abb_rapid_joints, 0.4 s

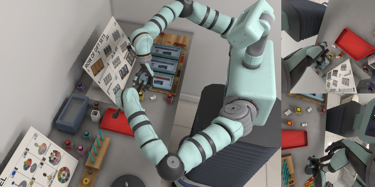R joints 118 28 -85 75 -69 84 3, 461 134 301, 29 69 -67, -76 -25 -59, 40, tips 13 13 104, 20 66 105, 5 65 105. L joints 73 72 -55 106 131 -77 -113, 521 171 225, 69 -44 -58, 72 35 60, 0, tips 45 -84 65, 19 -39 47, 4 -38 45. Torso joints 239. Base. Camera 273 790 1142, 16 -59 -79, -96 -27 0
T_ROB_R: MoveAbsJ [118.0,27.9,-84.8,75.2,-68.6,83.5,2.8], vmax, fine, tool0;
T_ROB_R: g_MoveTo 39.9;
T_ROB_R: Set_thumb [12.6,13.1,104.4];
T_ROB_R: Set_index [19.9,66.0,105.5];
T_ROB_R: Set_middle [5.1,65.3,105.1];
T_ROB_L: MoveAbsJ [73.4,72.1,-54.8,106.4,130.9,-76.5,-112.6], vmax, fine, tool0;
T_ROB_L: g_MoveTo 0.0;
T_ROB_L: Set_thumb [44.8,-84.1,65.4];
T_ROB_L: Set_index [18.9,-38.8,47.3];
T_ROB_L: Set_middle [4.4,-37.6,44.8];
Set_torso [238.9];
Set_base [0.0,0.0,0.0];

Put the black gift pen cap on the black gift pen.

T_ROB_R: MoveAbsJ [129.9,26.2,-93.4,86.2,-88.1,80.1,-16.4], vmax, fine, tool0;
T_ROB_R: g_MoveTo 40.4;
T_ROB_R: Set_thumb [12.7,12.8,104.9];
T_ROB_R: Set_index [19.9,66.0,105.4];
T_ROB_R: Set_middle [5.1,65.1,105.1];
T_ROB_L: MoveAbsJ [77.4,68.3,-57.8,99.6,140.9,-88.1,-113.9], vmax, fine, tool0;
T_ROB_L: Set_thumb [45.5,-84.2,65.3];
T_ROB_L: Set_index [19.1,-41.0,46.6];
T_ROB_L: Set_middle [4.3,-40.0,43.7];
Set_base [0.1,-0.2,0.0];
